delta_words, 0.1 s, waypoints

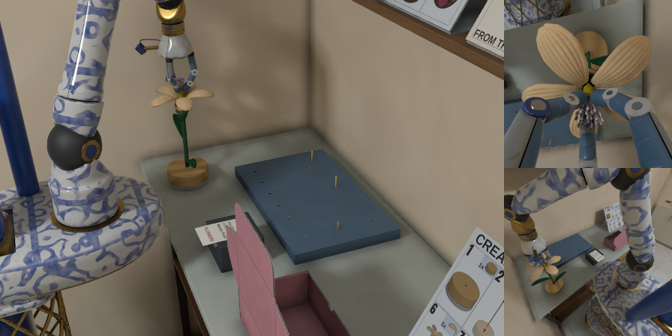R -224 663 1646, 1 100 0, 38 -1 92, 6, tips 0 -10 146, 10 6 146, -10 6 146. Base. Camera 958, -2 49 87, 100 4 0

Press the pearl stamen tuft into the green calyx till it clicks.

R down 10 tipaway 0 close 6t500510494i486494492m514493491 B500500500
